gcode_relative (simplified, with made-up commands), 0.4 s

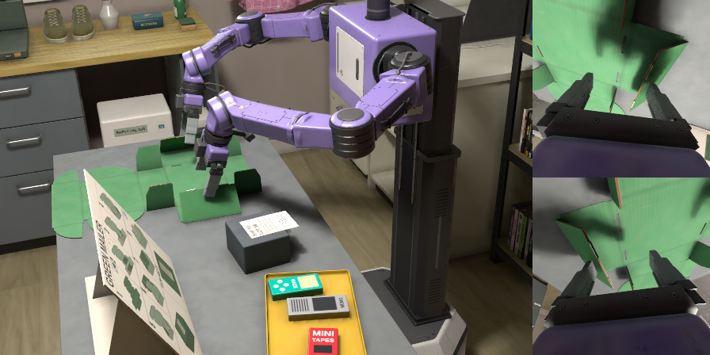R 565 -139 77, 26 23 -94, 1 97 23, 94. L 567 132 77, 26 -23 -94, 1 97 -24, 94. Base. Camera 808 1725 923, -21 -86 -47, -96 27 -5

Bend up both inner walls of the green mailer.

T1 G91 G1 X0.0 Y12.4 Z-22.5 A0.5 B0.0 C0.1 S94.0
T2 G91 G1 X0.2 Y-13.0 Z-21.8 A-0.5 B0.0 C0.0 S94.0
